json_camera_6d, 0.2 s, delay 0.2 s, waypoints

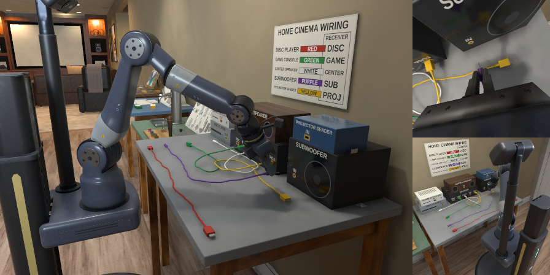R 200 103 936, 46 81 36, 28 25 -93, 11. Base. Camera 420, -1 -96 -26
{"arm": {"position": [0.200, 0.103, 0.936], "rotation": [0.845, -0.524, 0.107, 0.276, 0.255, -0.927], "gripper": 0.011}, "base": [0.000, 0.000, 0.000]}

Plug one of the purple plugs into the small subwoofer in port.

{"arm": {"position": [0.224, 0.116, 0.962], "rotation": [0.819, -0.543, 0.185, 0.365, 0.245, -0.898], "gripper": 0.000}, "base": [0.001, -0.001, 0.000]}
